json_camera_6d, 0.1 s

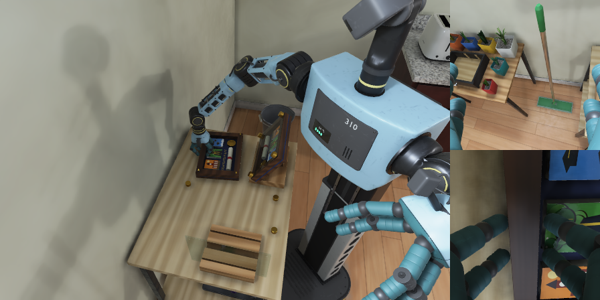R -107 5 1438, 7 68 73, 99 3 -13, 29, tips 19 -22 130, 19 24 130, -19 24 130, -19 -23 130. L 172 144 385, -79 52 33, -1 -55 84, 112, tips 19 66 131, 19 -66 131, -19 -66 131, -19 66 131. Base. Camera 1089, -2 -68 -73
{"right": {"position": [-0.107, 0.005, 1.438], "rotation": [0.112, -0.728, 0.677, 0.991, 0.033, -0.129], "gripper": 0.029, "thumb": [0.019, -0.022, 0.130], "index": [0.019, 0.024, 0.130], "middle": [-0.019, 0.024, 0.130], "ring": [-0.019, -0.023, 0.130]}, "left": {"position": [0.172, 0.144, 0.385], "rotation": [-0.619, -0.654, -0.435, -0.010, -0.546, 0.837], "gripper": 0.112, "thumb": [0.019, 0.066, 0.131], "index": [0.019, -0.066, 0.131], "middle": [-0.019, -0.066, 0.131], "ring": [-0.019, 0.066, 0.131]}, "base": [0.000, 0.000, 0.000]}

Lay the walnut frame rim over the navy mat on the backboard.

{"right": {"position": [-0.107, -0.003, 1.429], "rotation": [0.117, -0.730, 0.674, 0.991, 0.039, -0.129], "gripper": 0.035, "thumb": [0.019, -0.025, 0.130], "index": [0.019, 0.029, 0.131], "middle": [-0.019, 0.028, 0.131], "ring": [-0.019, -0.026, 0.130]}, "left": {"position": [0.171, 0.144, 0.385], "rotation": [-0.618, -0.655, -0.434, -0.011, -0.546, 0.838], "gripper": 0.112, "thumb": [0.019, 0.066, 0.131], "index": [0.019, -0.066, 0.131], "middle": [-0.019, -0.066, 0.131], "ring": [-0.019, 0.066, 0.131]}, "base": [0.000, 0.000, 0.000]}
